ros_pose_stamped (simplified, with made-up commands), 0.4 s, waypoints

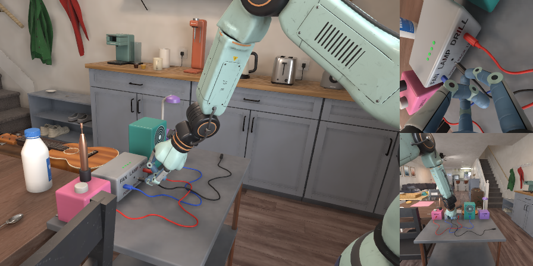R 532 -273 49, 59 -4 -81, -80 6 -59, 12, tips 0 28 102, 7 1 144, -7 1 144. Base. Camera 242 441 471, 19 -92 -34, -97 -23 6
pose: {position: {x: 0.5317, y: -0.2731, z: 0.0489}, orientation: {x: -0.648, y: 0.695, z: -0.227, w: 0.212}}
gripper: {position: 0.0123}
thumb: {thumb_x: 0.0000, thumb_y: 0.0282, thumb_z: 0.1024}
index: {index_x: 0.0073, index_y: 0.0015, index_z: 0.1439}
middle: {middle_x: -0.0067, middle_y: 0.0008, middle_z: 0.1441}
base: {forward: 0.0000, left: 0.0000, turn_left: 0.000}

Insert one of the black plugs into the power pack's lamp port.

pose: {position: {x: 0.5406, y: -0.2746, z: 0.0499}, orientation: {x: -0.648, y: 0.695, z: -0.227, w: 0.212}}
gripper: {position: 0.0109}
thumb: {thumb_x: 0.0000, thumb_y: 0.0281, thumb_z: 0.1024}
index: {index_x: -0.0049, index_y: 0.0003, index_z: 0.1369}
middle: {middle_x: 0.0071, middle_y: -0.0005, middle_z: 0.1361}
